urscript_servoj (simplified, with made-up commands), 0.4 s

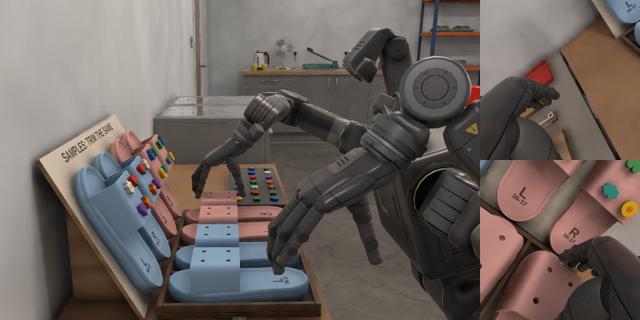R joints 129 53 -93 127 74 -84 75, 498 -172 77, 0 0 -100, 100 1 0, 95, tips 15 -8 124, 21 102 126, 4 102 126, -13 103 121, -27 98 106. L joints 135 97 -66 123 99 -101 27, 359 419 185, 0 0 -100, -100 0 0, 96, tips 15 12 123, 21 -106 124, 4 -106 125, -13 -107 122, -28 -104 102. Torso joints 106. Base. Camera 473 939 432, -2 -97 -24, -100 2 0
right: servoj([2.2437, 0.9256, -1.6154, 2.2118, 1.2864, -1.4580, 1.3013])
right: rq_move(2)
right: set_thumb([0.015, -0.008, 0.124])
right: set_index([0.021, 0.102, 0.126])
right: set_middle([0.004, 0.102, 0.126])
right: set_ring([-0.013, 0.103, 0.121])
right: set_little([-0.027, 0.098, 0.106])
left: servoj([2.3477, 1.6856, -1.1556, 2.1389, 1.7237, -1.7678, 0.4737])
left: rq_move(0)
left: set_thumb([0.015, 0.012, 0.123])
left: set_index([0.021, -0.106, 0.124])
left: set_middle([0.004, -0.106, 0.125])
left: set_ring([-0.013, -0.107, 0.122])
left: set_little([-0.028, -0.104, 0.102])
set_torso([0.106])
set_base([0.000, 0.000, 0.0000])

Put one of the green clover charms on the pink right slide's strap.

right: servoj([2.3236, 1.0989, -1.5860, 2.1993, 1.3949, -1.4697, 1.1051])
right: rq_move(3)
right: set_thumb([0.015, -0.008, 0.125])
right: set_index([0.021, 0.101, 0.126])
right: set_ring([-0.012, 0.104, 0.121])
right: set_little([-0.028, 0.100, 0.104])
left: servoj([2.3491, 1.6843, -1.1537, 2.1388, 1.7246, -1.7701, 0.4750])
set_base([0.000, 0.000, 0.0002])
